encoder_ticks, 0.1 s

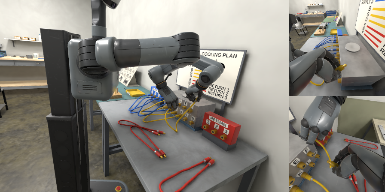R joints 97 30 -90 105 -114 88 -6, 458 67 981, 32 40 -86, 43 -87 -24, 9, tips 17 34 123, 25 60 124, 6 59 124, -14 43 56. L joints 104 21 -106 57 -85 106 11, 597 74 1030, 45 27 -85, 65 -75 10, 9, tips 16 -36 122, 25 -62 124, 6 -61 124, -14 -43 56. Torso joints 685. Base. Camera 226 -708 1279, 7 95 -30, 100 -5 8
3154,2387,1024,3247,751,3055,1978,9,17,34,123,25,60,124,6,59,124,-14,43,56,3228,2292,847,2694,1077,3256,2172,9,16,-36,122,25,-62,124,6,-61,124,-14,-43,56,685,0,0,2048

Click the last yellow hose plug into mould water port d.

3126,2280,999,3101,784,3071,1900,0,22,66,108,24,44,118,6,43,116,-13,43,56,3224,2274,851,2653,1082,3262,2155,0,21,-65,108,24,-46,118,6,-46,116,-13,-43,56,685,0,0,2048
